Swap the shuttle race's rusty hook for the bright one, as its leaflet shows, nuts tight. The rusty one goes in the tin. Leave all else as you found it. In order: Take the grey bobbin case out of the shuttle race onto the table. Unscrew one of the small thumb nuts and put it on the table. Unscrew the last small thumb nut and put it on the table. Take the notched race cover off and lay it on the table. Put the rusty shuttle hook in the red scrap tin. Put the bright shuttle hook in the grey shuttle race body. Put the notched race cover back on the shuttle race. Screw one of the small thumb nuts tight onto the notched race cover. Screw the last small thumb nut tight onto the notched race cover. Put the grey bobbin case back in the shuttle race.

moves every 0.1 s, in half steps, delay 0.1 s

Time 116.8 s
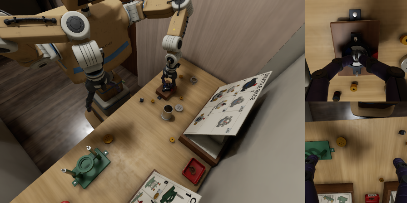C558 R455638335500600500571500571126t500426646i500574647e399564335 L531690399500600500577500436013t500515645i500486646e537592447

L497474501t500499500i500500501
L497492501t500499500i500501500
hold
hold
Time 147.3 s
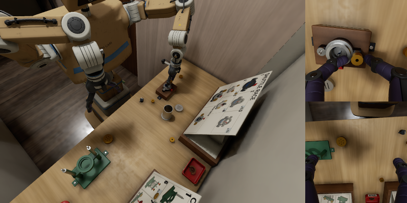C558 R455638334499600500571500571126t500426646i500574647e399564335 L537688405499600500544500590027t500522646i500478646e543598455

L501496503499388497500i500503500
L510496502501386498500e502502501
L519498505501392498500i500505499e498494499
L526498512501430496500e499492504
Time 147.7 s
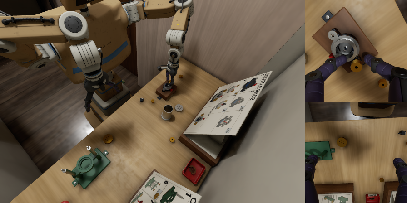C558 R454638334500600500571500571126t500426646i500574647e399564335 L533688404498600500456499590027t500522646i500478647e542598454

L528498521502468494500
hold
Li500498499
L527498525i500497499
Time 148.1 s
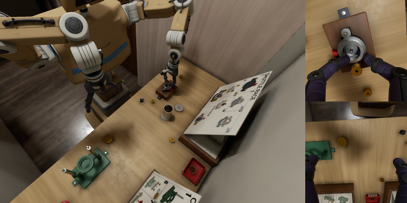C558 R454638334500600500571500571126t500426646i500574647e400564336 L532688402497600498440500580024t500522646i500481647e542598455

L519496518
L509494510i500497500
L505490504i500497500
L503488503
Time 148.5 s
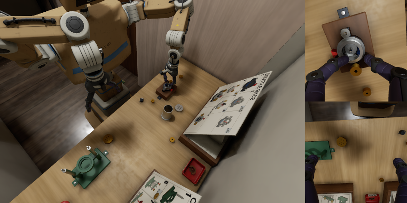C558 R455638335500600500571500571126t500426646i500574647e400564336 L532688403498600499439499579025t500522646i500480646e542598453

L496490499
L492494497501500498500i500500501
Li500501500
Li500501500
